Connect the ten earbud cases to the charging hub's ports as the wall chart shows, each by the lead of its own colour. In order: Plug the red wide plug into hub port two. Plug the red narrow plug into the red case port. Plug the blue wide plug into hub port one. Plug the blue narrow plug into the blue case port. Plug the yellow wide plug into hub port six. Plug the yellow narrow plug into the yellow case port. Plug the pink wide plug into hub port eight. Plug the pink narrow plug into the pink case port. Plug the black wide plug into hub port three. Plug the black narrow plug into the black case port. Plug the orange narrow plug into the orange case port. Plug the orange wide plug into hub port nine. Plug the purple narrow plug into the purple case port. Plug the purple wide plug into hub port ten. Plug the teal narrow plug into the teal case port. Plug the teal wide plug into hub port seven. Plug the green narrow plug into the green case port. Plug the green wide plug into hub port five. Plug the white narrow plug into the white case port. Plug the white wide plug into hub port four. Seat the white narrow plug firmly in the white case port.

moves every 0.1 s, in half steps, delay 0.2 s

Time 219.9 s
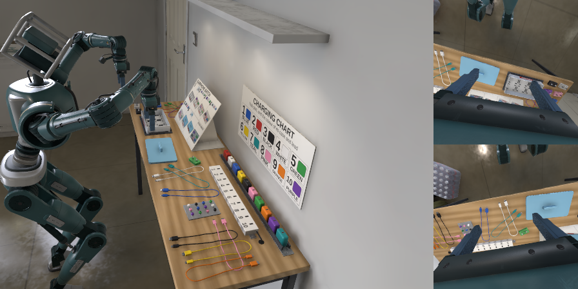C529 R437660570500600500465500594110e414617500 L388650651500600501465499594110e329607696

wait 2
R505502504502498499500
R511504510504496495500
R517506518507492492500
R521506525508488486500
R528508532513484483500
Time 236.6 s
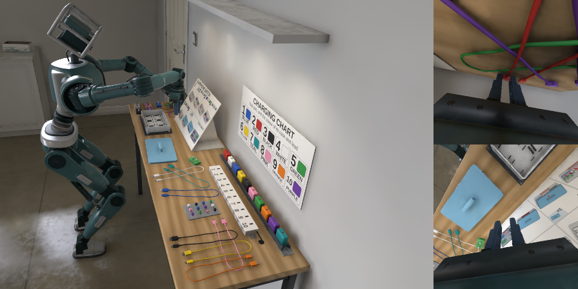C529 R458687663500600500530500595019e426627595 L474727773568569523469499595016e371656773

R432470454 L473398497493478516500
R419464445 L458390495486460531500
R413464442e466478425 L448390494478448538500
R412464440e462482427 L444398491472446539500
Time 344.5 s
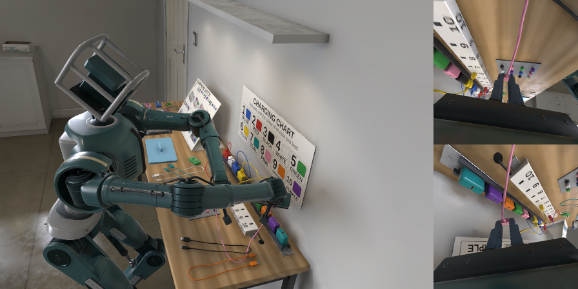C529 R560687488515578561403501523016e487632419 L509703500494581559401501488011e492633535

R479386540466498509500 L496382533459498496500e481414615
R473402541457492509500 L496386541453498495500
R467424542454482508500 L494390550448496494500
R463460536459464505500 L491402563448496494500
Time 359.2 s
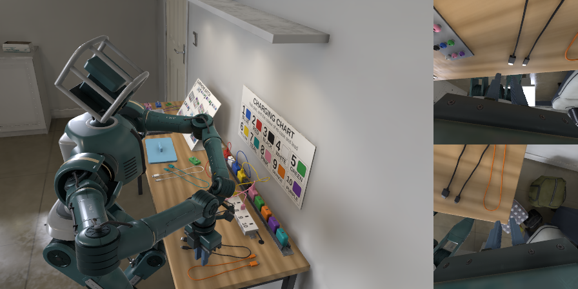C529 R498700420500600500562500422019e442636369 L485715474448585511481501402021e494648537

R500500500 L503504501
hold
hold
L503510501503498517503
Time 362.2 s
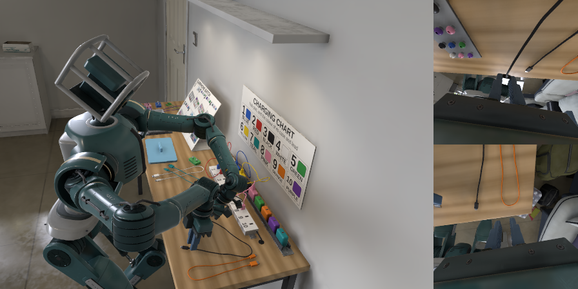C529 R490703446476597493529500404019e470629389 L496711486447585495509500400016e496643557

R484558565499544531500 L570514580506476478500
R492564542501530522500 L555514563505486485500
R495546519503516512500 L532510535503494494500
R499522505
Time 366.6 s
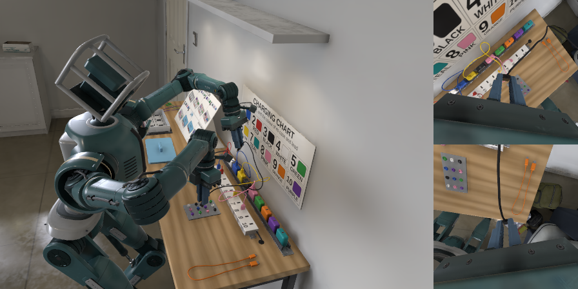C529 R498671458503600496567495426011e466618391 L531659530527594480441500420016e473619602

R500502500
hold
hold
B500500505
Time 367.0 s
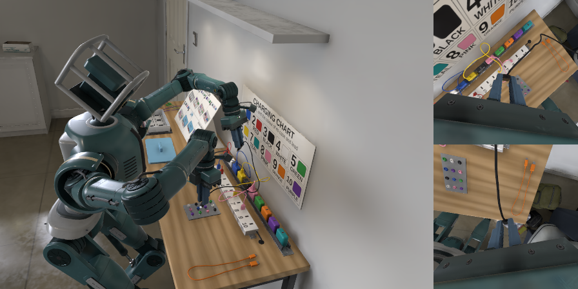C529 R498671458503600496567495426011e466618391 L531659530528594480440500420016e473619602

B500500519
B500500537
B500500552
B500500563
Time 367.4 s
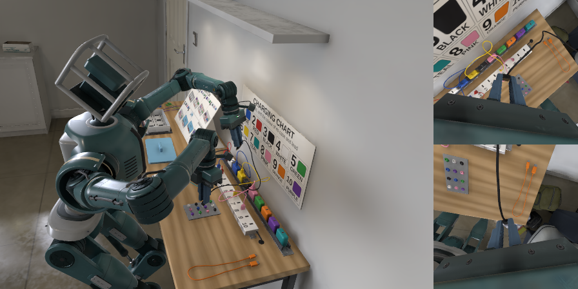C529 R500671463503600496571495429011e472618395 L529659536528594481445500417016e467619605

B500500568
B500500567
B500500559
B500500547
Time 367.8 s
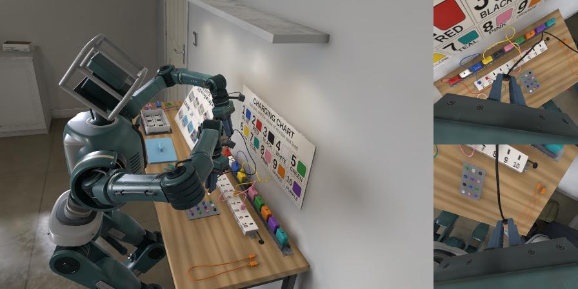C529 R505671482504600497583495444011e490618409 L519659559532594487461500408016e446619615

B500500530
B500500513
hold
hold
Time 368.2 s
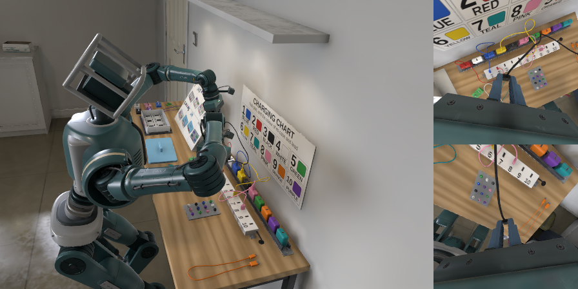C529 R506671492504600497588495452011e498618418 L513659570533594490471500404016e434619619

hold
hold
hold
hold
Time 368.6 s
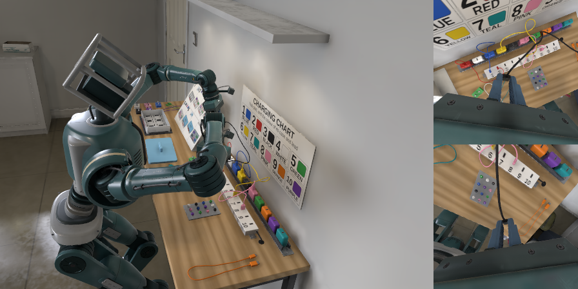C529 R506671491504600497588495452011e498618418 L513659570533594490470500404016e434619619

hold
R519518509503494498500 L493530495499506498500
R540538521509488495500 L485562490499514494500
R558558531518480492500 L479594487496526489500
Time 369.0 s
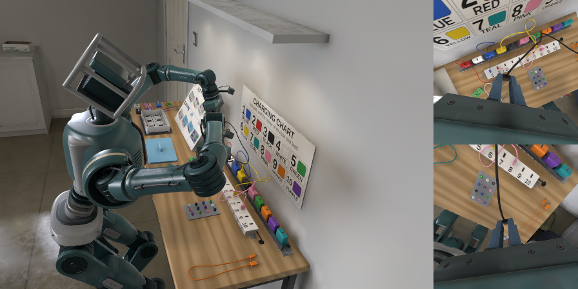C529 R507672492505600498588495453011e499619418 L512661570533594489469500405016e434620619

R567564535523474489500 L477608484494538485500
R563560533522476490500 L477616484489550481500
R552546525517484493500 L481614483486556480500e463572531
R529526513 L487606486482560481500e469570523
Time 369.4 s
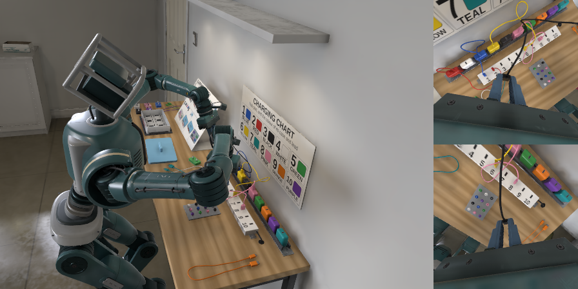C529 R520685499510599512594494467011e502628418 L508683566538589476446500416016e428633626

R510510506503498498500 L495598487480560482500e485566511
R501502502e499496503 L512582493479560484500e507568500
L529566497480558486500
L531556498484546488500
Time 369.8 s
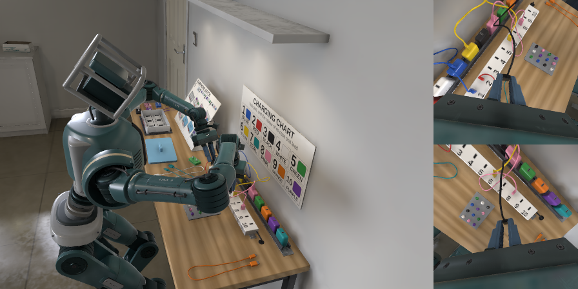C529 R524688500512598517595494470011e502631418 L507703564532580448415499447016e425648629

L527554498489532493500
L516532500495516496500
L507516500
hold
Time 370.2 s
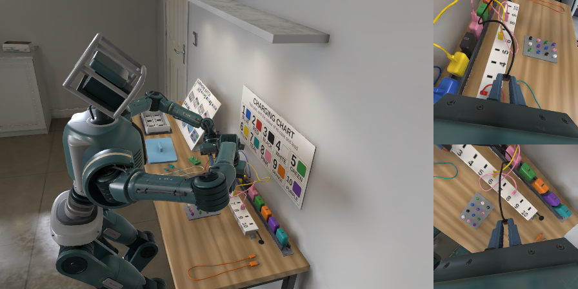C529 R524688500512598517595494470011e502630418 L512713563521573434405499469016e432658626

hold
hold
hold
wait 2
R501498497
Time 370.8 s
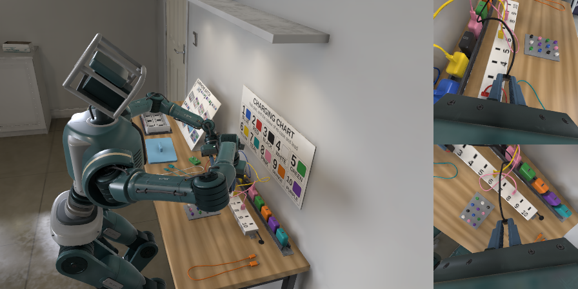C529 R524688500512598517595494470011e502630418 L513714563521573435405500469016e432658626

hold
R500500500
hold
L503500501
L515498503
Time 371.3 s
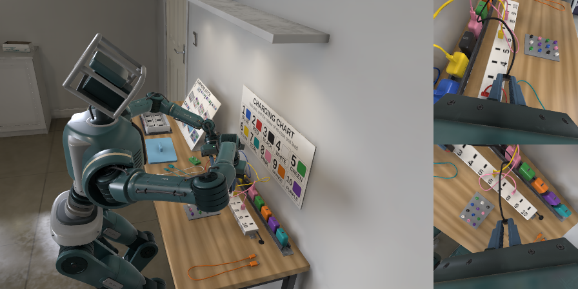C529 R524688500512598517595494470011e502630418 L513714563521573435405500469016e432658626

L529496506
L539500507501500502500
L537504508
L524510505
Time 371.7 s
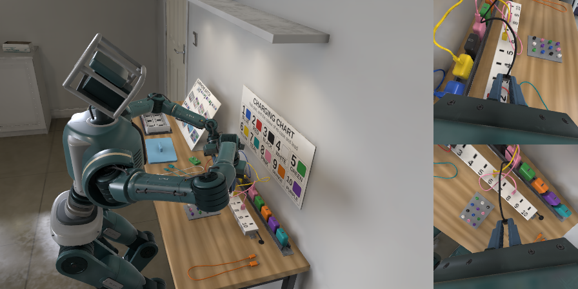C529 R524688500512598517595494470011e502630418 L518714564521573435405500469016e436658623

L508514502
L502514499
L502512499
L502514499
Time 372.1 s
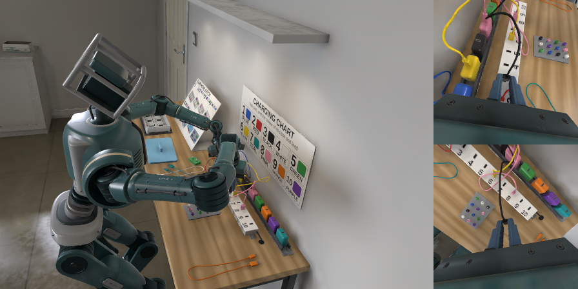C529 R524688500512598517595494470011e502630418 L521716565521573435405500469016e439660622

L499516498
L499512498
hold
hold
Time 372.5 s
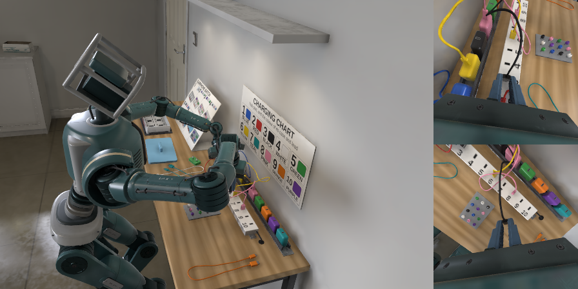C529 R524688500512598517595494470011e502630418 L521718565521573435405500469016e439661621

hold
L497514499
L497518499
L497522499
L496522498
L496524498
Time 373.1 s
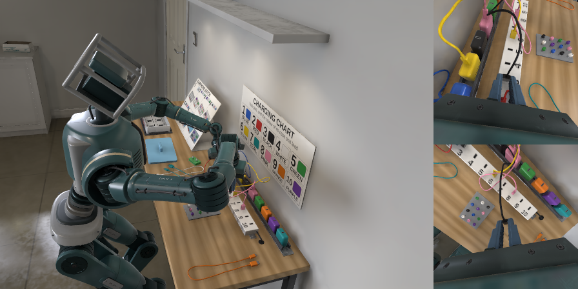C529 R524688500512598517595494470011e502630418 L521718565522572434405500469016e439662621

L496524498
L496518498
L496522498
L496524498
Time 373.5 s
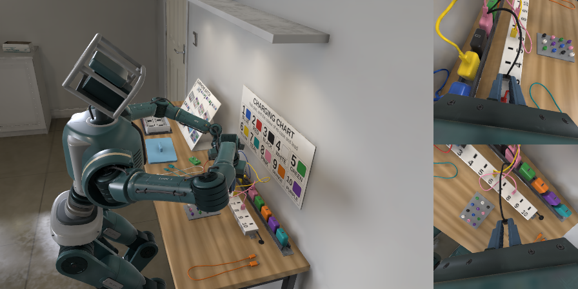C529 R524688500512598517595494470011e502630418 L521719565522572434405500469016e439662621

L496526498
hold
hold
L498518497504502502510
L498510497
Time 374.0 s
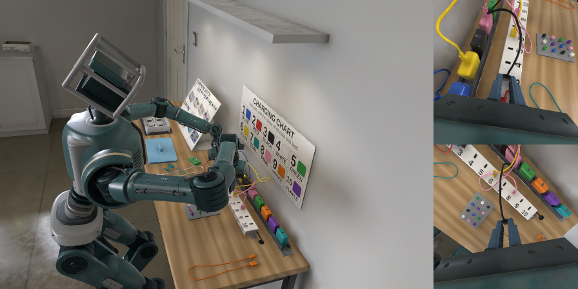C529 R524688500512598517595494470011e502630418 L521719565522572434405500469016e439663621

L498508497
hold
hold
R500500500
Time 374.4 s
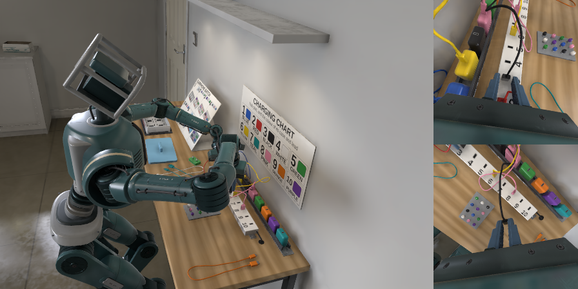C529 R524688500512598517595494470011e502630418 L521721565521573435405500470026e439663621

L500498500
hold
hold
hold
R507506533504494500500 L494478513503502501500
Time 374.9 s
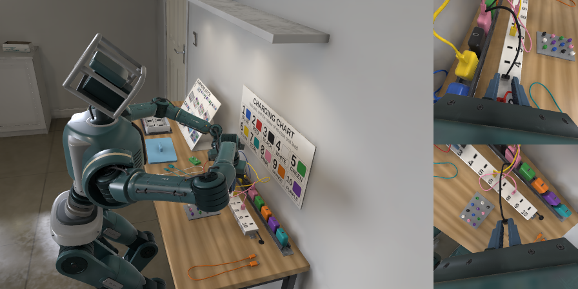C529 R524688500512598517595494470011e502630418 L521720565521573435405500470026e439662621

R515512570510488497500 L486452524508504502500
R521522608520476495500 L478432526524514505500
R528526627533466493500 L470428520538526510500
R532532634543456494500 L468428509547532509500
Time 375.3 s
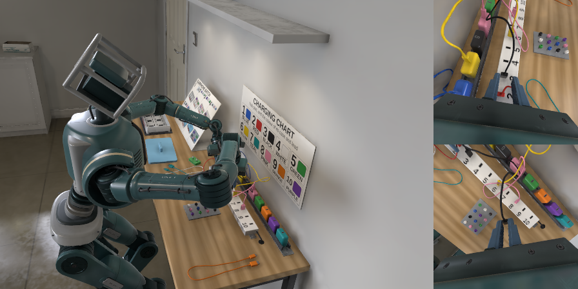C529 R526690513511596524597494478011e506632426 L518712569517578440404501474026e438656623

R535532628548452495500 L471434505549532508500
R539540611550448499500 L481434504550532506500
R541546587549450501500 L494430506548532502500
R538552554540460505500 L510436506540528502500e537438460
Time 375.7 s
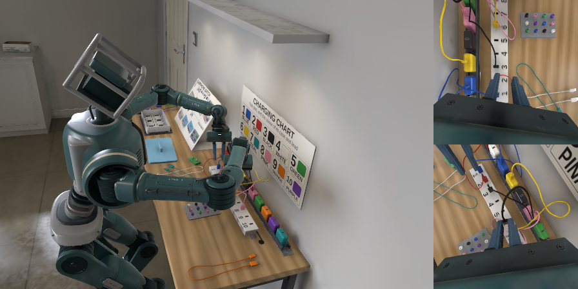C529 R534697539500584555599493510011e510648437 L513697571502595468400501496026e443642619

R529552530528474504500 L519446505531520501500
R517538513515486503500 L514468504516510500500
R506520506 L505490501
hold
